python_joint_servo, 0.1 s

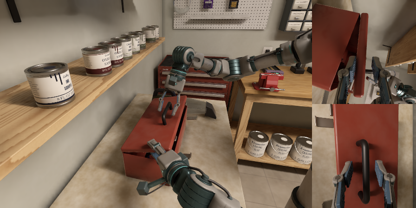R joints 54 29 -45 93 -119 89 -41, 574 -117 204, 24 33 -91, 97 -10 22, 45. L joints 23 23 -25 90 -95 38 -135, 595 71 164, 57 -80 -20, 25 -6 97, 32. Torso joints 529. Camera 510 508 570, 15 -87 -48, -99 -16 -2
right.servo_j([0.951, 0.502, -0.786, 1.616, -2.069, 1.561, -0.719])
right.gripper.move(0.045)
left.servo_j([0.400, 0.410, -0.444, 1.575, -1.659, 0.657, -2.354])
left.gripper.move(0.032)
torso.move(0.529)

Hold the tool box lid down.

right.servo_j([0.952, 0.503, -0.785, 1.616, -2.068, 1.563, -0.719])
right.gripper.move(0.005)
left.servo_j([0.400, 0.411, -0.445, 1.579, -1.662, 0.657, -2.348])
left.gripper.move(0.031)
